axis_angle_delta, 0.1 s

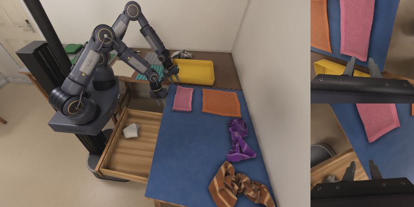R 477 54 880, 27 -8 -96, 88 -39 28, 36. L 552 288 894, 40 -3 -92, -91 8 -40, 33. Base. Camera 552 -616 1589, -13 68 -72, 99 13 -5

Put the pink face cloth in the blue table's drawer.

right position: 2.2 2.4 -0.2; rotation: -0.23 -0.60 0.77 9.1
left position: 0.0 -0.1 -0.8; rotation: -0.19 -0.98 0.00 3.0
